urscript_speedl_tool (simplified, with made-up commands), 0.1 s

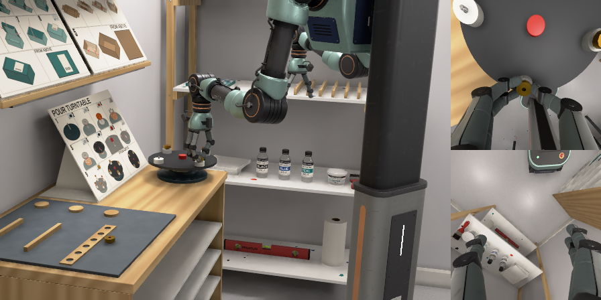R 287 368 2326, 0 100 0, -82 0 -57, 126, tips 0 -75 146, 12 74 147, -12 74 147. L -66 503 1882, -1 100 1, 69 0 73, 14, tips 0 15 145, 12 -15 146, -12 -17 146. Base. Camera 595, 1 25 97, 100 -3 0

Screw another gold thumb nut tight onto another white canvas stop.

right: speedl(in_tool([0.000, 0.000, 0.000, 0.00, 0.00, 0.00]), a=5)
right: rq_move(0)
right: set_thumb([0.000, 0.000, 0.000])
right: set_index([0.000, 0.000, 0.000])
right: set_middle([0.000, 0.000, 0.000])
left: speedl(in_tool([0.001, 0.001, -0.005, 0.00, 0.00, 0.00]), a=5)
left: rq_move(254)
left: set_thumb([0.000, 0.112, 0.060])
left: set_index([0.000, -0.093, 0.043])
left: set_middle([0.000, -0.094, 0.040])
set_base([0.000, 0.000, 0.00])
